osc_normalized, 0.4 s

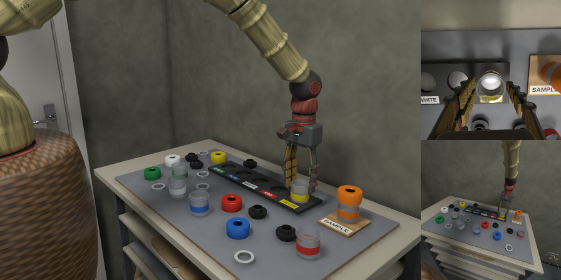R 733 -203 929, 0 0 -100, 0 -100 0, 61. Base. Camera -14 -751 1360, 58 75 -31, 78 -62 -3

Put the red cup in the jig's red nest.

[-0.002, -0.002, 0.030, 0.000, 0.000, 0.000, -0.10, 0.000, 0.000, 0.000]
